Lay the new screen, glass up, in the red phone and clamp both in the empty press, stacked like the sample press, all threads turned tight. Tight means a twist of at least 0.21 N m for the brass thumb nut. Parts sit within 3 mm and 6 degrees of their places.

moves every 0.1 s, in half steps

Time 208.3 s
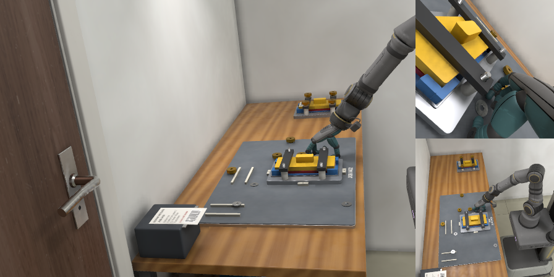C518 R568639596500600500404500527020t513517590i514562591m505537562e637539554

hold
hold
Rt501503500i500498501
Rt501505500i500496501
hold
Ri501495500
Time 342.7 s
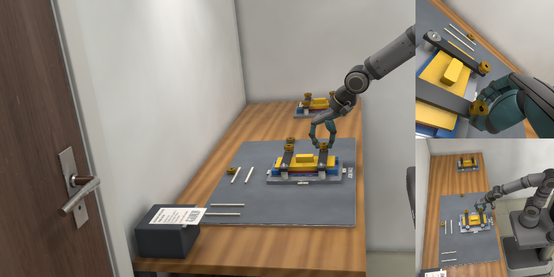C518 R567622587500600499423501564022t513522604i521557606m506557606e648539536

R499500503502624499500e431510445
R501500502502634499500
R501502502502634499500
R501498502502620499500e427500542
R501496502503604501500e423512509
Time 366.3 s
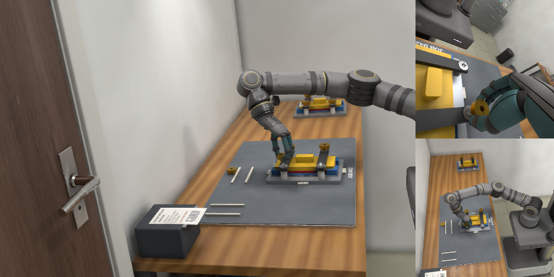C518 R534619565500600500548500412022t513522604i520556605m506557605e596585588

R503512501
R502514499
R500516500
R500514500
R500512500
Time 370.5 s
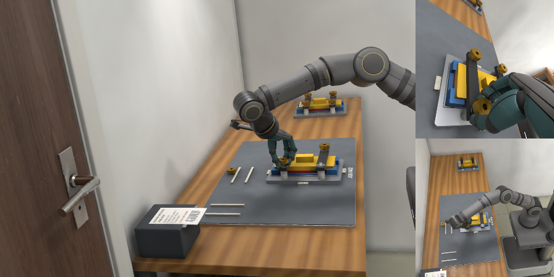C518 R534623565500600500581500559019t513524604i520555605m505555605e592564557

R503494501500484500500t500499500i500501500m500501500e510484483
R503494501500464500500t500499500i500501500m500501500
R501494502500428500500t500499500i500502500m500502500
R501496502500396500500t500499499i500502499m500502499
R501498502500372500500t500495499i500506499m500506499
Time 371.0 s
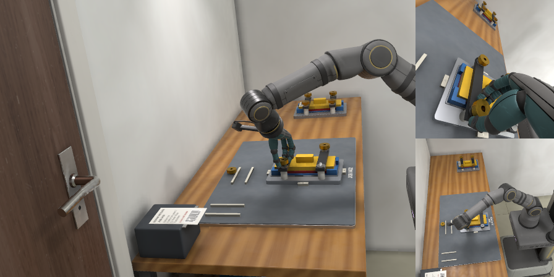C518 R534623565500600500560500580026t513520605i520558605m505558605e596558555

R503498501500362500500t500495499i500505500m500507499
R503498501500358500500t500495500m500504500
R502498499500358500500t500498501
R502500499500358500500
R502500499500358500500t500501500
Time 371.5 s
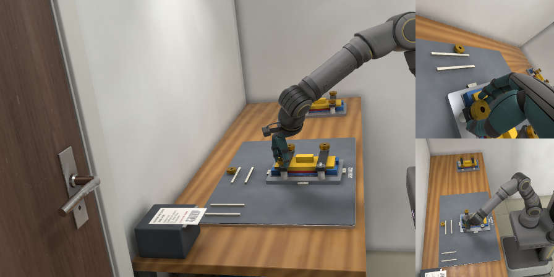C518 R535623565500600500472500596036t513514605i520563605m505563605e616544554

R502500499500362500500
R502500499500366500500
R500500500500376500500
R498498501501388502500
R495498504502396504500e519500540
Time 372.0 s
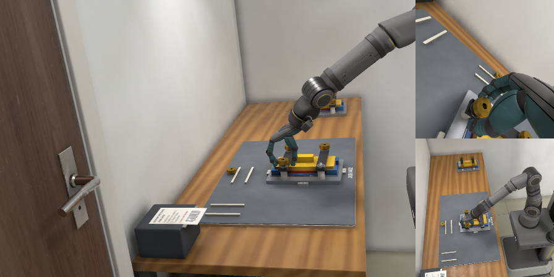C518 R536623564502600499408502540035t513515604i520563605m505563605e629540552

R495498504500398504500
R495498504499392503500
R494494502497382503500
R494490502497372503500
R497490503497362503500
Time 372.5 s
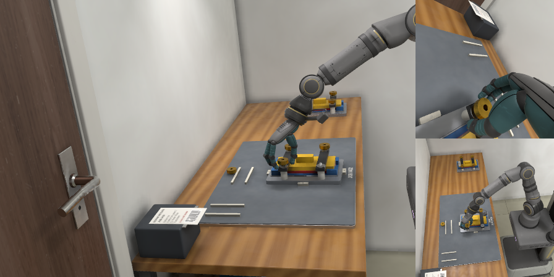C518 R535623565502600501405502469035t513515604i520563605m505563605e630545573

R499492503497358503500
R500498504498358501500
R500502504498358501500
R500502504500358500500
R501502502500356500500
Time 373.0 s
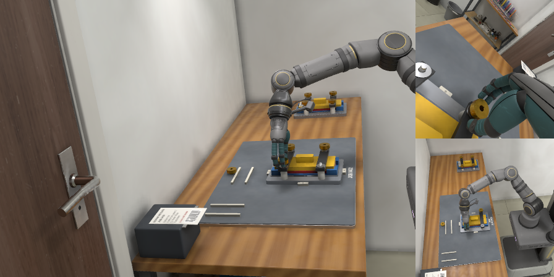C518 R535622565500600500460500408035t513515604i520563605m505563605e617565593

R503502501500364500500
R502502499499378498500
R502502499501404497500
R502500499501438497500
hold
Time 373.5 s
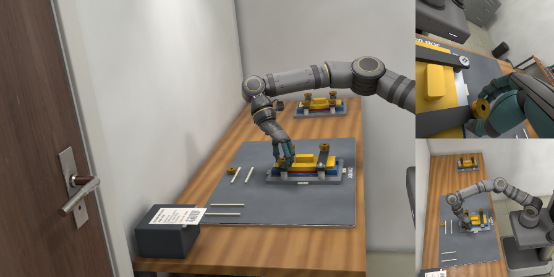C518 R535623565500600500543500410035t513515604i520563605m505563605e599577587

hold
hold
hold
R500498500t500502500i500498500m500498500
R500496500t500505500i500495500m500496500
R499494498500502500500m500496500
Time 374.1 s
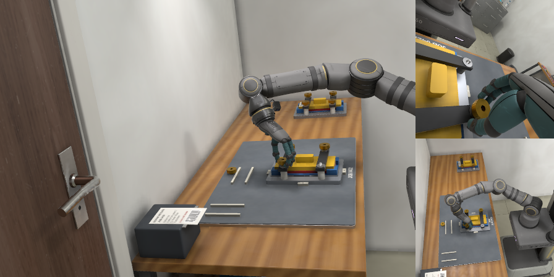C518 R535623565500600500548500412032t513517604i520561605m505562605e597578586

Rt500504500i500495500m500496500
R499494498t500504500i500495500m500496500
R500494500500504500500t500499500i500495500m500496500
R500496500500514500500i499500500m500496500
R500496500500532500500t500501500i499498500m501500500
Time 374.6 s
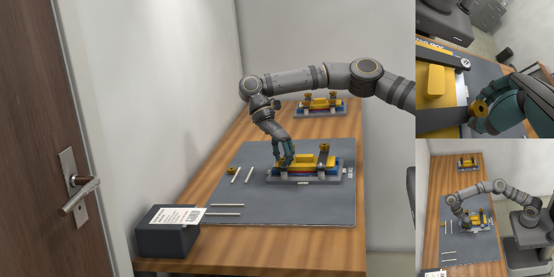C518 R535622565500600500546500411025t513518605i521557606m505557605e598577586

R501498502501566502500t500507499i499496499m500499499e556474539
R499498503501600502500t501512497i499493498m500497498
R501498502501626502500t501511498m500495498
R500498500498638501500
R500498500498644501500t502511497i499493498m500494498
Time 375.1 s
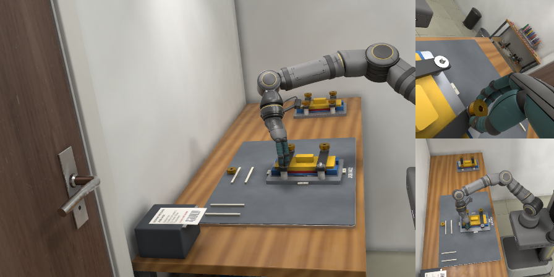C518 R535622565500600501486501401023t512520604i520556605m506557605e613569593

R500498500498644501500t502513497i499492498
R500498500498644501500i499493498
R500500500498644501500
R501500502498644501500
R501502502500642500500t504514496
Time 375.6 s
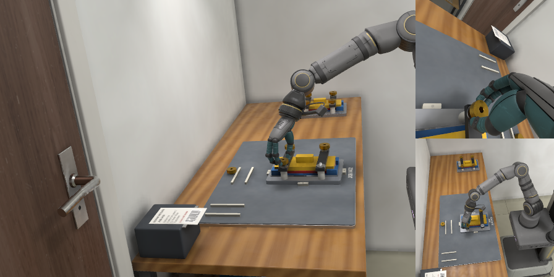C518 R535622565501600500411501454022t511520604i520555605m506556605e630548578

R501500502501630502500
R501498502501616502500
R500496500502604504500
R500496500501602502500t504512497i498492498m499493498
R500496500501604502500
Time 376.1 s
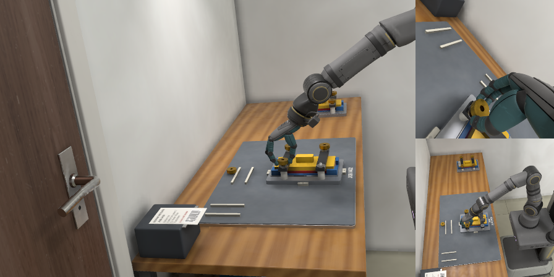C518 R535622565501600499405502530022t512522604i521556605m505557605e630540553

R498496501503614501500
R498498501503624501500e441514495
R498498501504634500500
R498498501504640500500
R498498501506644499500
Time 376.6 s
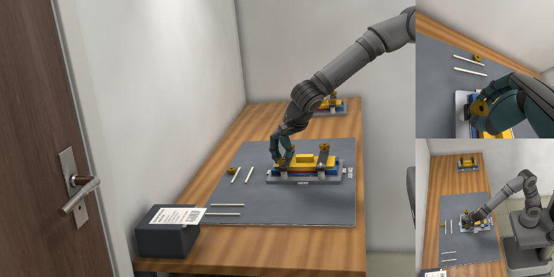C518 R535622565500600498457502590022t513522604i520556605m505557605e620542552

R498498501504646498500
R500498500504646498500
R499498498503644497500
R499498498503636497500
R499498498501622497500
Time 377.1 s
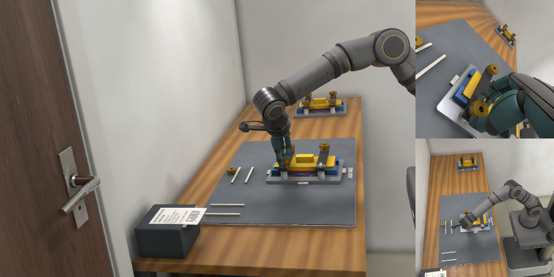C518 R535622565499600499549501587022t513521604i520556605m505556605e600555552

R499498498501596497500e441566510
R499498498501562497500
hold
hold
hold
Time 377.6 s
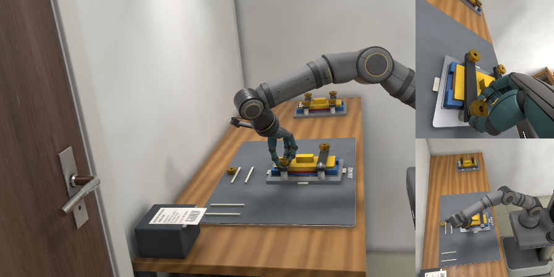C518 R535622565500600500581500559022t513521604i520556605m505556605e592563553

hold
Rt502510498i499494499m500495499
R500498500500496500500t501504499i500498499m500498499
R500498500500482500500t500499500i500501500m500501500
R500498500500462500500
R500498500500426500500t500498500i500501500m500502500
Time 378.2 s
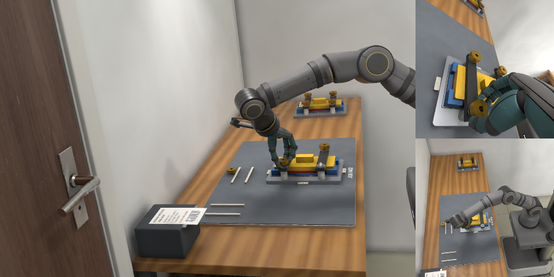C518 R535622565500600500577500564025t512520604i520558606m505558605e593562553

R500498500500396500500t500498500i500502500m500502500
R500500500500372500500t500496500i500504500m500504500
R500498500499362498500t500497500
R501498502502358499500i500504500
R503498501502358499500i500502500
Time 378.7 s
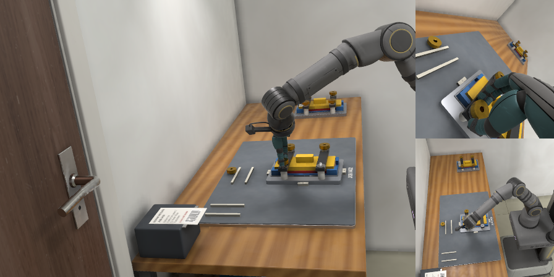C518 R534622565500600500509500600033t512516604i520562606m505562605e607549552

R503500501500358500500
R502500499500358500500m501501500
R502500499500362500500
R502500499500366500500
R500500500500378500500
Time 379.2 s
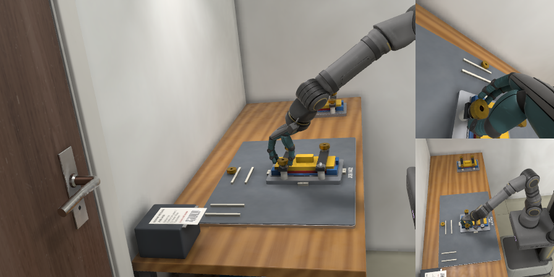C518 R535622565501600500426501567034t512516604i520563606m506563605e626540551

R498498501501390502500
R495496504499402503500e517498530
R495496504499404503500
R496498506499402503500
R496496502499396503500
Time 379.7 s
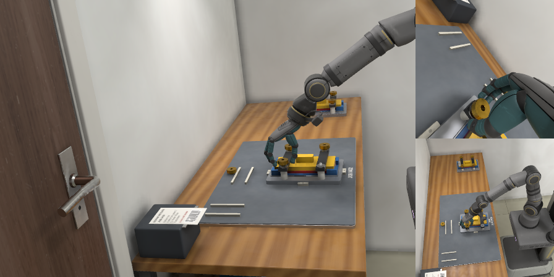C518 R535622565502600500400502504034t512516604i520563606m506563605e630540556

R496496502499384503500
R496494502497372503500
R497494503497364503500
R499496503497360503500
R502500504499358503500
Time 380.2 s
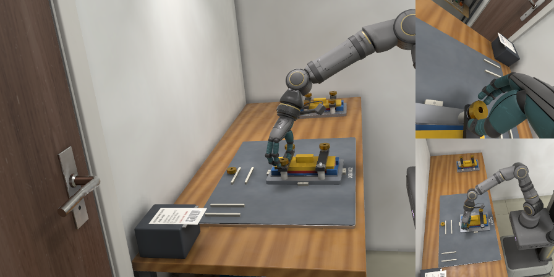C518 R535622565501600500423501437034t512516604i520563606m506563605e625550580

R501502502500358500500
R502504504500358500500
R501504502499358498500
R501502502499370498500
R501502502501388497500
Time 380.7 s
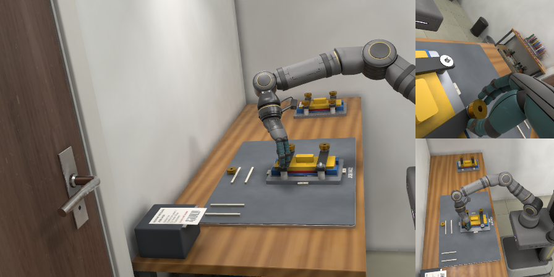C518 R534622565499600500515500401034t512516604i520563606m506563605e605569587

R503500501502422499500
R502500499502456499500
R502498499
hold
hold
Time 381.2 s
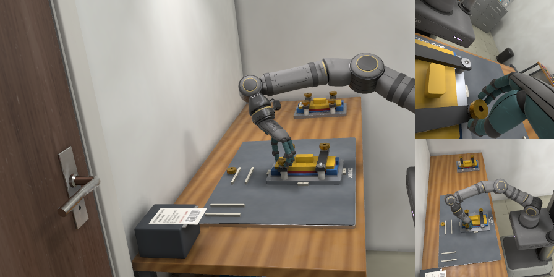C518 R535622565500600500547500412034t512516604i520563606m506563605e597574583

hold
Rt500504500i500494499m500495500
hold
Ri500494500m500495500
Rt500503500i500496500m500495500
R501498502500502500500t500498500i500496500m500495500
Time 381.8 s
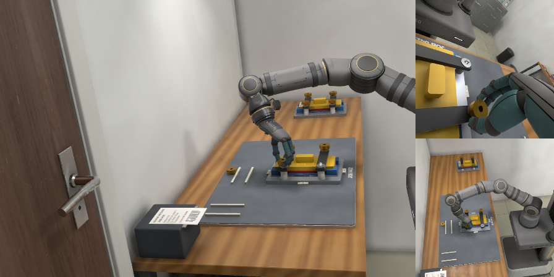C518 R535622565500600500547500412026t513519604i520558605m506558605e597574583

R501498502500504500500i499500500m500495500
R501498502500514500500t501504499i499498499m500499499
R499500503500532500500t501510499i499495499m500496498
R499500503500566500500t501514497i499493498m499494497e555468531
R499498503500600500500
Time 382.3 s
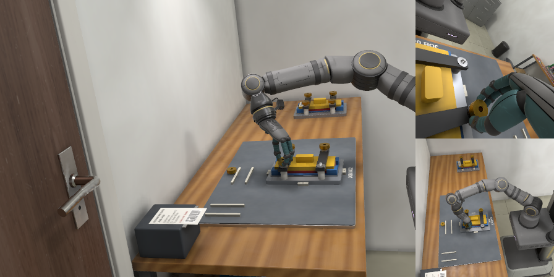C518 R535622565500600500535500406023t513521604i520556605m506556605e600572585

R501498502500626500500t501512497i499492498m499493497
R500498500498638501500
R500498500498644501500m500493498
R500498500498644501500
R501500502500644500500
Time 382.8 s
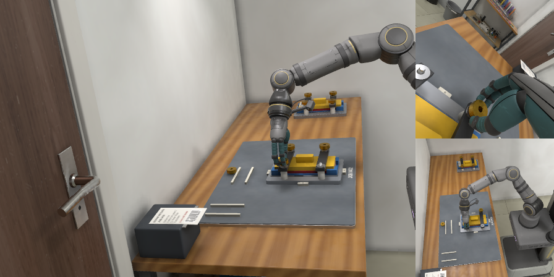C518 R535622565500600500459501409022t512521604i520555605m505555605e620556585

R501500502500644500500
R501502502500644500500
R501502502501642502500
R501500502501630502500
R501498502501614502500
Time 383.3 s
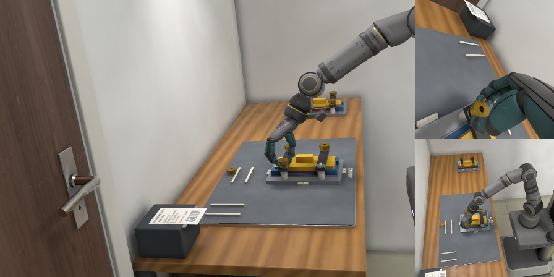C518 R535622565502600500401502489021t511521604i520555605m505556605e629541560

R501498502501602502500
R500498500501596502500
R500498500501598502500
R500498500503604501500
R498500501503616501500t504511498i498491498
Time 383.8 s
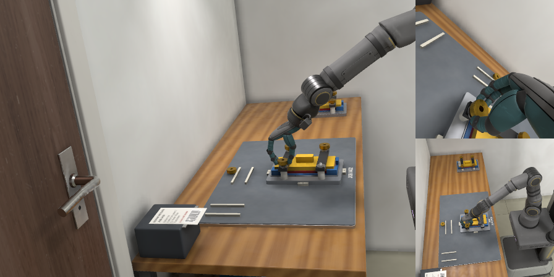C518 R535622565501600498416502554022t511522604i520556605m505556605e628540551

R498498501504628500500
R498500501504638500500e410532497
R498500501504642500500
R500500500504644498500
R500500500504644498500
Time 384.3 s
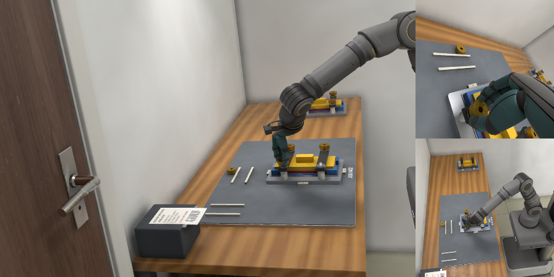C518 R535622565499600498488502599022t513521604i520555605m505555605e613545551

R499500498503644497500
R499500498503640497500t502513496i499493498m500495498
R499500498503628497500
R499500498501606497500
R499500498501572497500
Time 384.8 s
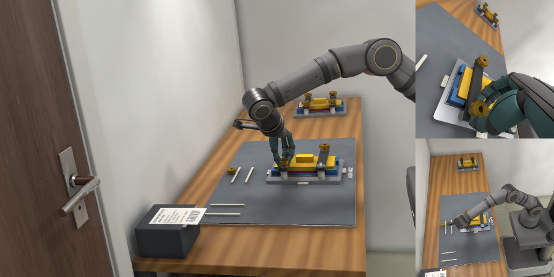C518 R535622565499600500570501572022t512521604i520556605m505556605e595559550

hold
hold
hold
hold
Rt502511497
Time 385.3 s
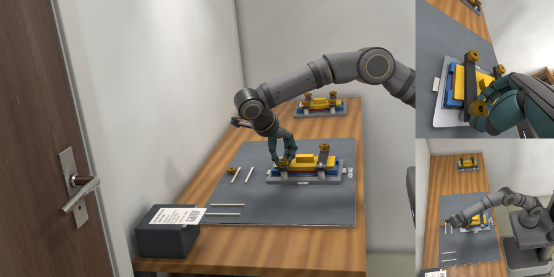C518 R535622565500600500581500559022t513521604i520556606m505556605e592562551

Rt501505499i499496499m500497499
R500500500500496500500t500499500i500501500m500501500
R500500500500482500500
R500500500500462500500t500498500i500501500m500502500
R501500502500428500500t500498500i500502500m500502500e539456499
R499498503500398500500t500497500i500503500m500503500
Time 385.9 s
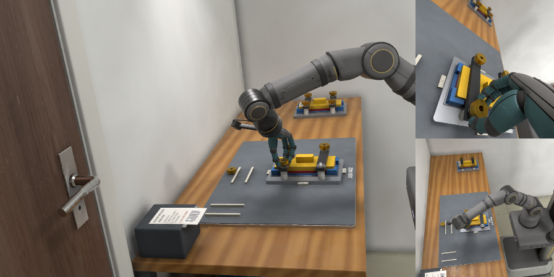C518 R535622565500600500566500575027t512519604i520559606m505559605e595559550

R499498503500374500500t500496501i500506500m500506500
R501498502500362500500i500504500m500504500
R502498499500358500500
R502498499500358500500
R502498499500358500500
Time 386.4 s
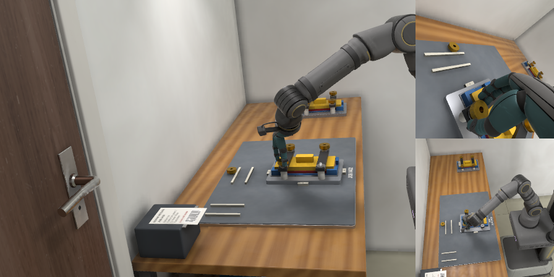C518 R534622565500600500481500598035t512515605i520563606m505563606e612546550

R502500499500358500500
R502500499500362500500
R502500499500368500500
R500498500500380500500
R499498503501394502500
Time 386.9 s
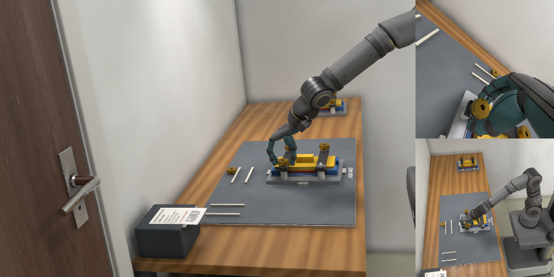C518 R535622564502600499412502548035t512515605i520563606m505563606e628540550

R497496503502404504500
R496498506502410504500
R496498506501408502500e499508553
R494498502499404503500
R496496502499394503500
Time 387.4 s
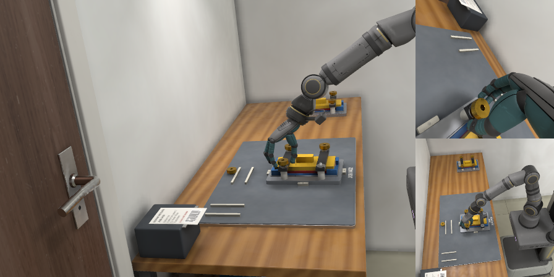C518 R535623565502600501400502495035t512515605i520563606m505563606e629540556

R496494500497380503500
R498494501497368503500
R499496503496360502500
R500498504498358501500
R500500504500358500500
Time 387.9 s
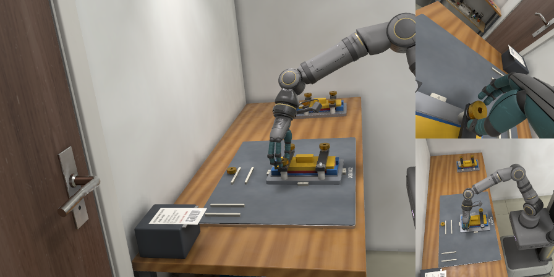C518 R535622565500600500438500422035t512515605i520563606m505563606e622550578

R501502502500358500500
R501502502500358500500
R503502501500366500500
R502502504499380498500
R503502501499408498500
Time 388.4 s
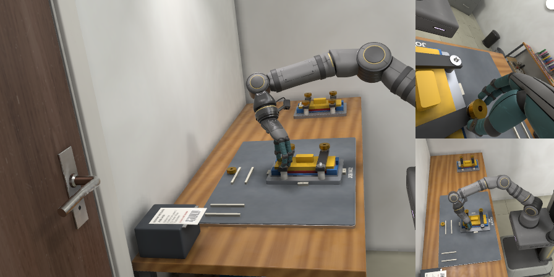C518 R534622565499600500531500405035t512515605i520563606m505563606e603568583

R503500501501442497500
hold
hold
hold
hold
R498500501t500505500i500496500m500497500
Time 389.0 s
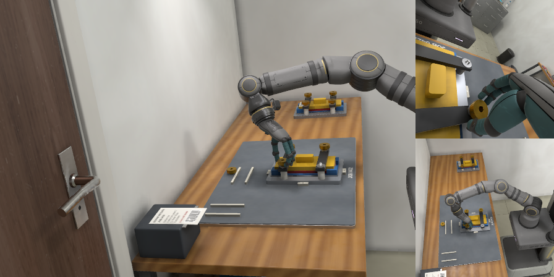C518 R535622565500600500548500412035t512515605i520563606m505563606e597572581

Rt500507500i500494500m500495500
R498500501500502500500t500507500i500493500m500495500
Rt500506500i500493500m500495500
Rt500501500i500498500m500495500
R500500500500504500500m500494499
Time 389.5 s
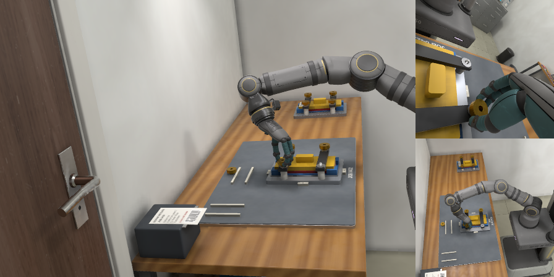C518 R535622565500600500547500412024t512521605i521558606m505558606e597572580

R500500500500514500500t501506499i499495499m500498499
R501500502500532500500t501512497i499492498m500497498
R501500502501566502500t501513497m500497498
R501498502501600502500m500496498
R500498500500626500500
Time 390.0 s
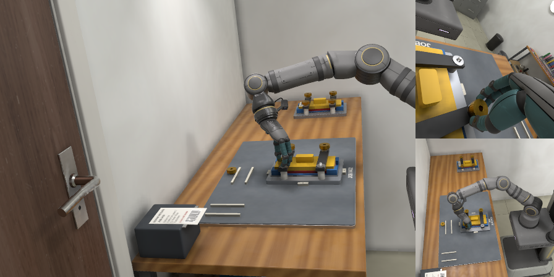C518 R534622565500600501529501404022t512522605i521556606m505557605e603567583

R500498500498638501500t503513497i498492498m500495499
R500498500498642501500
R500500500498644501500t503514496
R500500500498644501500t503513496i499493498
R501500502500644500500t503514496i499493498m500496498
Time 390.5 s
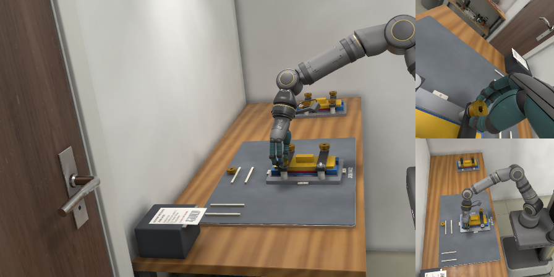C518 R535622565501600500435500424022t512521605i520556606m505556605e622549577

R501500502500638500500t503516496i499493498
R501502502503632501500t503517496i499492498m500495498
R501500502501620502500t504516496
R500498500501608502500
R499498498501596502500
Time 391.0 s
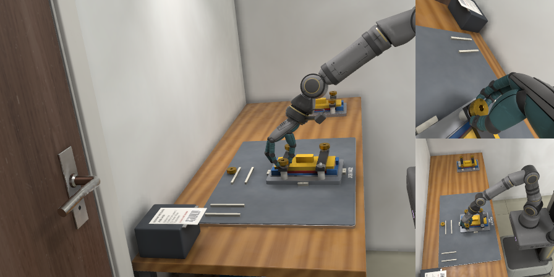C518 R535623565501600500400501501022t512522605i521557606m505556605e629540556

R499498498501592502500
R499498498501594502500e488500466
R497498499503600501500
R497498499503610501500
R496498500504624500500
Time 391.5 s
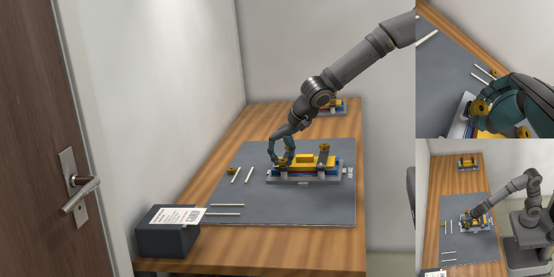C518 R535622565501600498420502560022t512523604i521557606m505557605e627540549

R496498502504634500500
R496498502506642499500
R496498502504644498500
R498500501504644498500
R498500501504644498500
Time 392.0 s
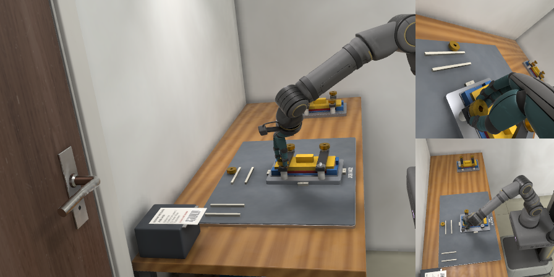C518 R535622565499600498490502599022t512521605i521556606m505556605e611546548

R498500501503642497500
R497500499503632497500
R498500501501618497500
R498500501501586497500
Rt506516496
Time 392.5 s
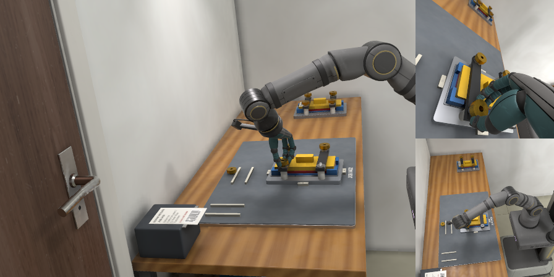C518 R535622565499600500571501571022t511522605i521556606m505556605e594560547

R498498501501522497500
hold
hold
hold
Rt504514496
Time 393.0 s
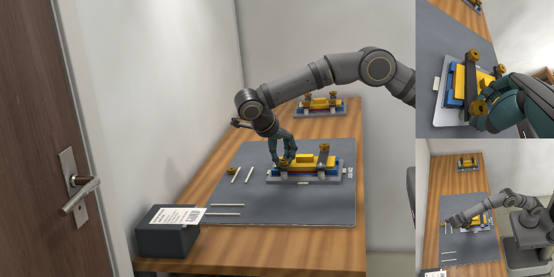C518 R535622565500600500581500559022t512522605i521556606m505556605e592562548

R499500503500496500500t502506499i499496499m500498499
R499500503500482500500t500499500i500501500m500501500
R498500501500462500500t500499500i500501500
R498498501502426499500t500499500i500502500m500502500
R498498501502396499500t500498500i500502500m500502500
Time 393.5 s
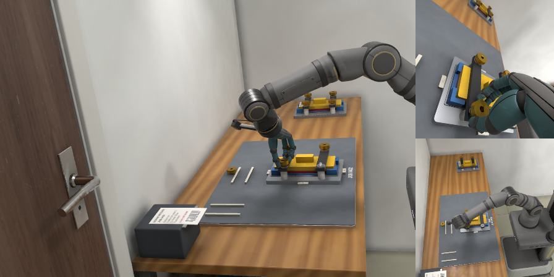C518 R534623565499600500571501570026t512520605i521558606m505558605e595559547

R500498500502372499500t500496500i500504500m500504500
R500498500499362498500t501495500i500506500m500506500
R502498499499358498500i500504500m500504500
R502500499500358500500t501498500i500502499
R502500499500358500500
